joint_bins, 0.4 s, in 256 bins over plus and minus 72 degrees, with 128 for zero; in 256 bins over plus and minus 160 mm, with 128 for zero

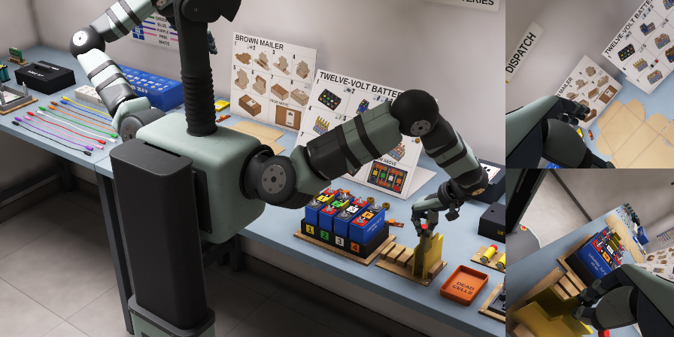R joints 145 43 -24 99 -19 -55 -118, 385 -383 113, 0 1 -100, 0 100 1, 2, tips 13 30 105, 20 44 106, 6 45 106, -8 34 55. L joints 170 60 50 103 84 -19 -53, 434 358 401, 0 0 -100, -100 0 0, 81, tips 13 10 103, 18 -89 104, 3 -89 105, -11 -90 102. Torso joints 740. Base. Camera -886 -959 1087, 65 57 -50, 63 -77 -6

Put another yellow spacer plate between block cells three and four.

131 127 127 129 128 127 129 0 129 138 125 127 125 127 128 124 127 128 128 126 128 128 128 128 128 128 128 255 128 128 128 128 128 128 128 128 128 128 128 128 128 128 128 128
